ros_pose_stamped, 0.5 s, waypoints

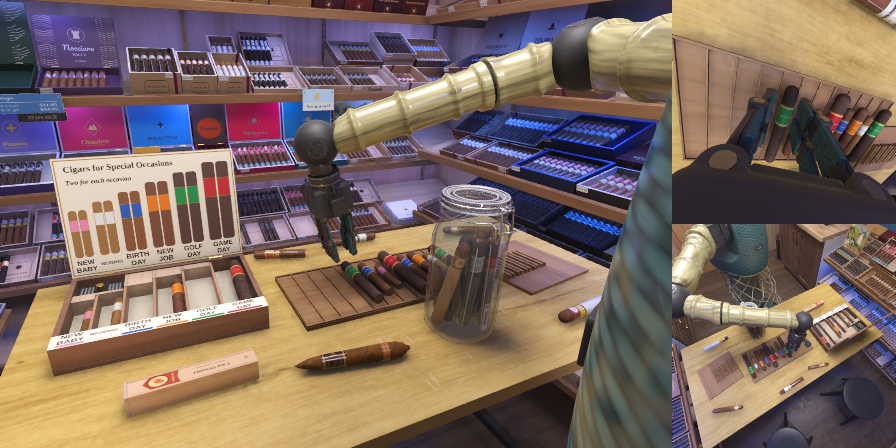R 755 -310 828, -5 -23 -97, -28 -93 23, 29. Base. Camera 156 228 1189, 70 -62 -36, -66 -76 1
pose: {position: {x: 0.7550, y: -0.3099, z: 0.8281}, orientation: {x: 0.983, y: -0.143, z: -0.010, w: 0.117}}
gripper: {position: 0.0290}
base: {forward: 0.0000, left: 0.0000, turn_left: 0.000}

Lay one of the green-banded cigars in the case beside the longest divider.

pose: {position: {x: 0.7511, y: -0.3206, z: 0.8117}, orientation: {x: 0.982, y: -0.142, z: -0.013, w: 0.120}}
